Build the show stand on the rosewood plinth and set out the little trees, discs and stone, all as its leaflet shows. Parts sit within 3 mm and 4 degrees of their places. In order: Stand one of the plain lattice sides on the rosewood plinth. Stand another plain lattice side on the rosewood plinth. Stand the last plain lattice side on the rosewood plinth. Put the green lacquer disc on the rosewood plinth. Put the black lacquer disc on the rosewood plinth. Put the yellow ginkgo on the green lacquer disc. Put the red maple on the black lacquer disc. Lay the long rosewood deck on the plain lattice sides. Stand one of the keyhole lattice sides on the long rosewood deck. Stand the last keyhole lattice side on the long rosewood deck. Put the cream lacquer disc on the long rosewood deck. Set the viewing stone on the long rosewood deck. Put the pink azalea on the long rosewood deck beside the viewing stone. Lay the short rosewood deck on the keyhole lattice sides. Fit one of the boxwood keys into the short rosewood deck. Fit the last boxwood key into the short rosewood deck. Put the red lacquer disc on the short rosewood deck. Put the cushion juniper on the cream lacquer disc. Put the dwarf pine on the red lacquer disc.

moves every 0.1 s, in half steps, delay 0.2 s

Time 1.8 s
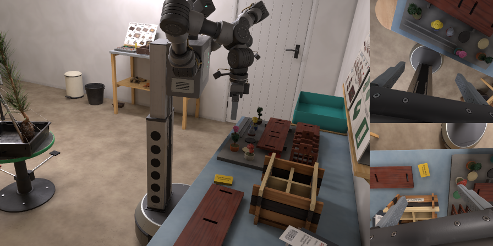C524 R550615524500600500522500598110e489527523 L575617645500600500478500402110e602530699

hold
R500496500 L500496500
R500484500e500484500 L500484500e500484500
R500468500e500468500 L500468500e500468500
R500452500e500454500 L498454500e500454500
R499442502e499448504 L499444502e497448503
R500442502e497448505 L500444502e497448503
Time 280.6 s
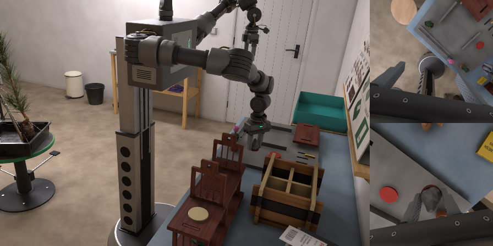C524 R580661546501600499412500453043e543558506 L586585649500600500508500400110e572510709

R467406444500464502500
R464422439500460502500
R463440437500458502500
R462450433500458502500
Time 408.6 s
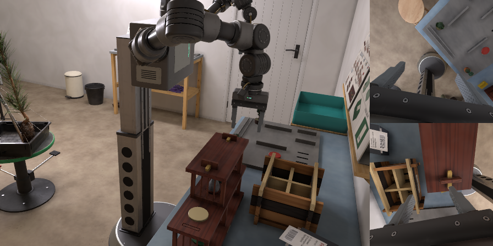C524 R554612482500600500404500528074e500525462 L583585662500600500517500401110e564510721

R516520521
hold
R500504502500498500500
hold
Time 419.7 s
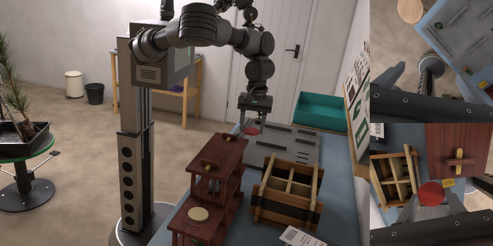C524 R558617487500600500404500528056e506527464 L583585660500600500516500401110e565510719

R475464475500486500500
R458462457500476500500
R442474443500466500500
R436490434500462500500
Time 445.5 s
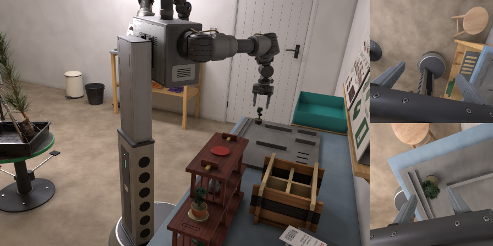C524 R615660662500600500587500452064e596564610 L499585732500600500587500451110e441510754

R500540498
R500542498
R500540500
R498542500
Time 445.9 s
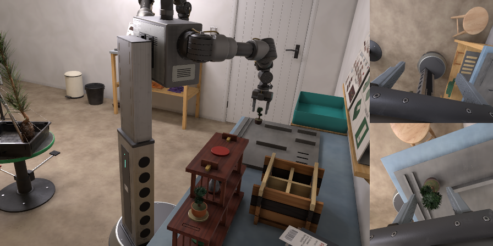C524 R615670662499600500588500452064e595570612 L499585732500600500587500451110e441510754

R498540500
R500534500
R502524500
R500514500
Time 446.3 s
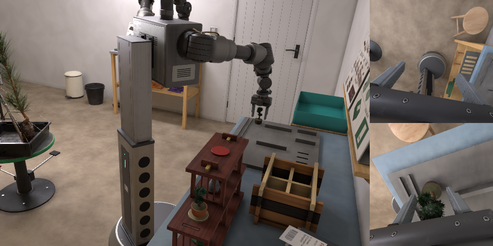C524 R615677662499600500588501452064e592576614 L499585732500600500587500451110e441510754

hold
hold
R500498498500500500460
R500498498500500500460
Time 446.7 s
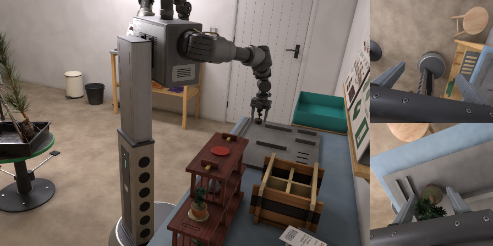C524 R615679662500600500588500452064e592577614 L499585732500600500587500451110e441510754

R500500500500500500460
hold
R500500500500500500460
R500500500500500500490
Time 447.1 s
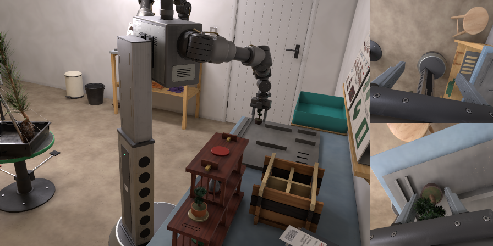C524 R615679662500600500588500452044e592577614 L499585732500600500587500451110e441510754

R500500500500500500490
R500500500500500500490
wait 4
R500488498
R501474496
R505448486500496500500
R507430471500488500500
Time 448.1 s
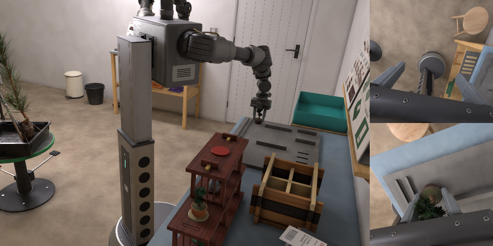C524 R615678662500600500588500452043e593576613 L499585732500600500587500451110e441510754

R512416449500480500500
R516414434500474500500
R518414425500472502500e539416420
R518416425499470502500
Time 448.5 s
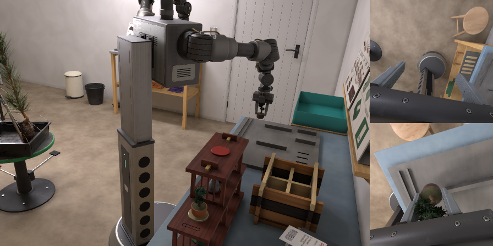C524 R616664655500600500592500460043e601562602 L499585732500600500587500451110e441510754

R518414425499470502500
R518414425498470500500
R518414425500470500500
R519416423500470500500
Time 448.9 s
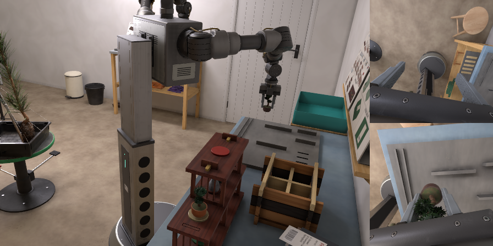C524 R620646639500600500598500481043e606547587 L499585732500600500587500451110e441510755

R519418421500470502500
R520418418499468502500
R518420419498468500500
R519422421498468500500e481438426
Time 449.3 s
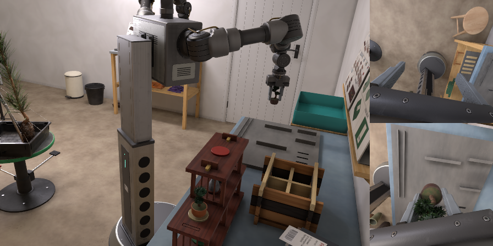C524 R624632626500600501600500500043e607534570 L499585731500600500587500451110e441510755

R519424423500470500500
R518428427500470500500
R517436436500474500500
R511452448498480500500
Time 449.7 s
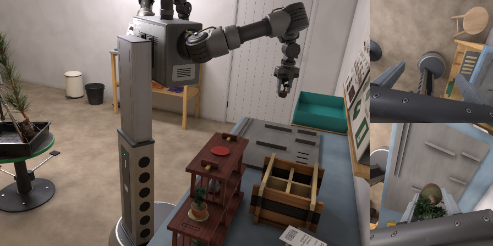C524 R628615609500600501597500524043e603524556 L499585732500600500587500451110e441510754

R508466465498486500500
R505478480498492500500
R504490491
R501496498500498500500
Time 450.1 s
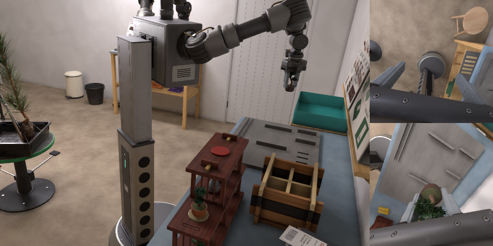C524 R630608601500600500594500534043e601519549 L499585731500600500587500451110e441510754

hold
hold
hold
B500500498
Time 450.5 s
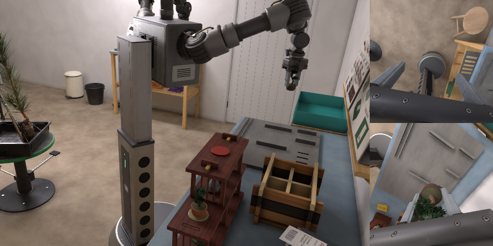C524 R630607600500600500594500535043e600519549 L499585732500600500587500451110e441510754

B500500492
B500500483
B500500473
R501500496 L503498497 B500500465
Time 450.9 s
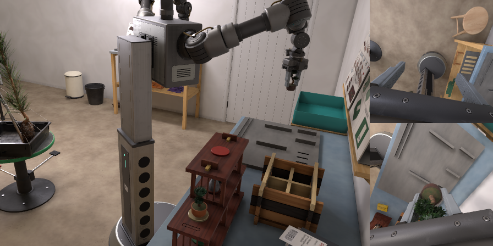C524 R630607599500600500594500534043e599519546 L500585731500600500586500450110e444510755

R500500494 B500500456
B500500447
B500500440
R500500498500502500500 L500500498 B500500433
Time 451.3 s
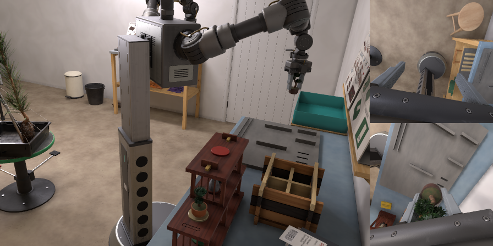C524 R627607577500600500598500521043e591519531 L516585726500600500579500439110e462510756

B500500429
B500500424
B500500419
L500500498 B500500416
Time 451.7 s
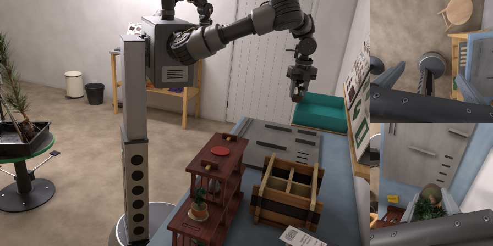C524 R618607546500600500600500500043e573519507 L539585714500600500566500424110e492510754

R498498499 B500500414
R498498499 B500500412
L500498498 B500500413
B500500414
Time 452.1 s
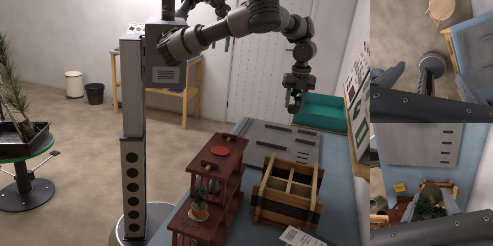C524 R601607515500600500598500479043e545519485 L559585696500600500548500412110e526510744

B500500418
L499500502 B500500420
B500500423
B500500429
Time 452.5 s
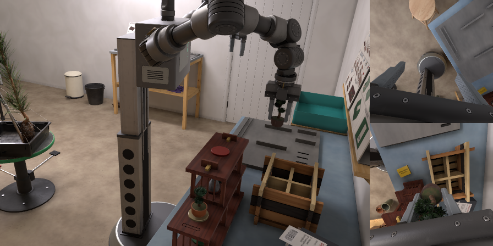C524 R571607482500600500589500454043e513519470 L580585668500600500523500403110e557510726

B500500436
B500500441
R500498502 L499500502 B500500449
B500500457
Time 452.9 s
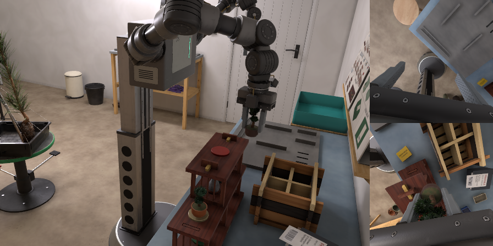C524 R548607466500600500580500439043e486519463 L588585648500600500506500400110e578510706

R503498503 B500500466
B500500474
L501500504 B500500484
R503500503500498500500
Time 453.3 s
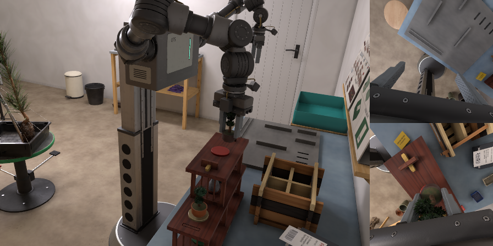C524 R531607458500600500572500431043e471519462 L592585634500600500494500400110e587510694

hold
hold
L499500502
hold
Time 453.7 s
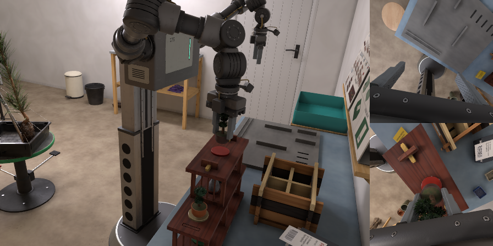C524 R529607457500600500571500430043e470519462 L592585632500600500492500400110e588510693

hold
hold
hold
hold
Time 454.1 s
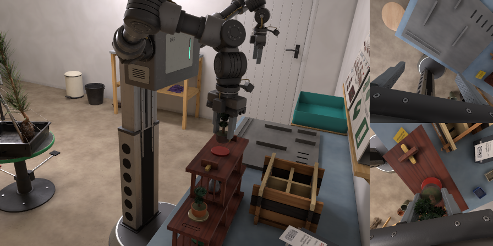C524 R529607457500600500571500430043e470519462 L592585632500600500492500400110e588510693

R500512500
R498524499
R495534497
R497536495
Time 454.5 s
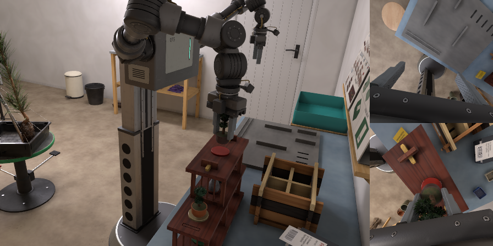C524 R529610457500600500571500430043e470520462 L592585632500600500492500400110e588510694

R497530497
R500518498
R500506502
hold
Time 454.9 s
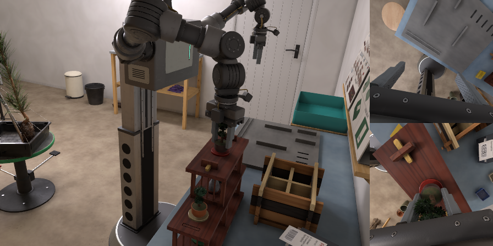C524 R529615456500600500571500430043e471524460 L592585632500600500492500400110e588510694

hold
hold
hold
R498502500500500500515
hold
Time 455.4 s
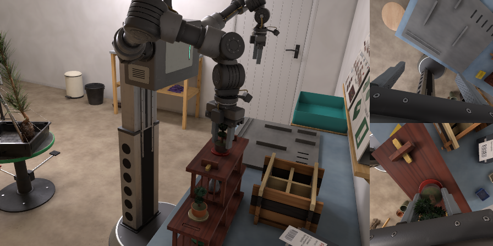C524 R529615457500600500571500430043e471524460 L592585632500600500492500400110e588510693

hold
hold
hold
hold
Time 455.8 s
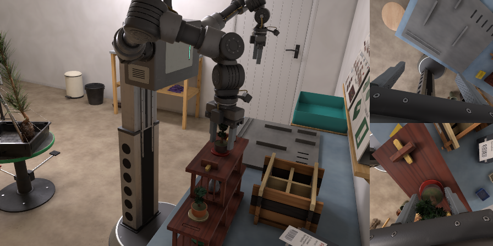C524 R528615457500600500571500430058e471524460 L592585632500600500492500400110e588510694

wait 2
R500488500
R500472500
R500450500
R500434500
R500424500
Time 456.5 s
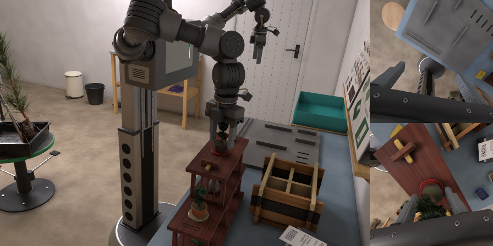C524 R528612457500600500571500430058e470521461 L592585632500600500492500400110e588510694

R500420500
R495422503
R484428508500500502540
R452450523500500502540e451466509
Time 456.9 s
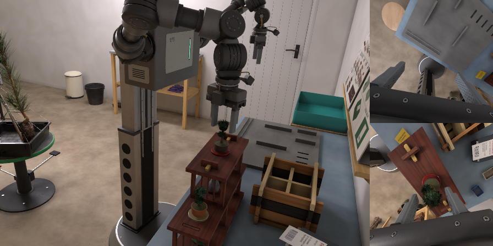C524 R528597457500600500571500430058e468514464 L592585632500600500492500400110e588510693

R419476537500500500540
R396492545500500500540e397486491
R396494545500500500531e401486499
R411496539e418490502
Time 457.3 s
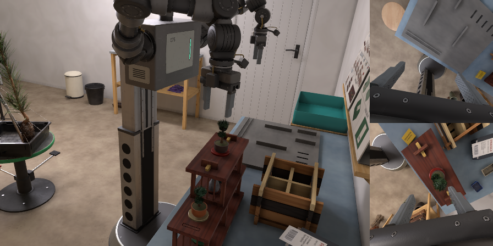C524 R515589463500600500571500430094e454509464 L592585632500600500492500400110e588510693

R430498534
R455500524
R472500513
R487500505
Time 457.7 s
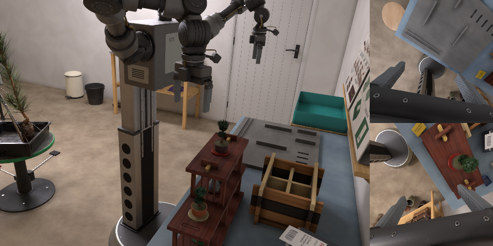C524 R501588470500600500571499430110e440508464 L592585632500600500492500400110e588510694

hold
hold
hold
hold
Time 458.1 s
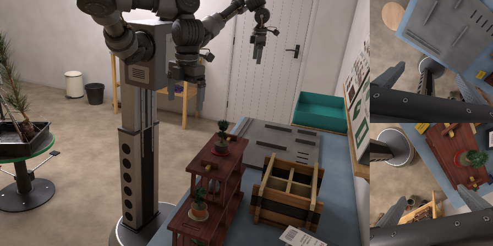C524 R499588470500600500571500430110e438509464 L592585632500600500492500400110e588510694

hold
hold
hold
hold
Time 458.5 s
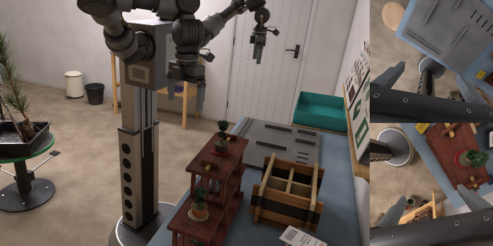C524 R499588470500600500571500430110e438509464 L592585632500600500492500400110e588510694

hold
hold
hold
hold
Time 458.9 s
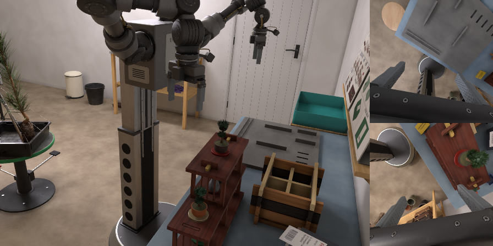C524 R499588470500600500571500430110e438509464 L592585632500600500492500400110e588510694

done
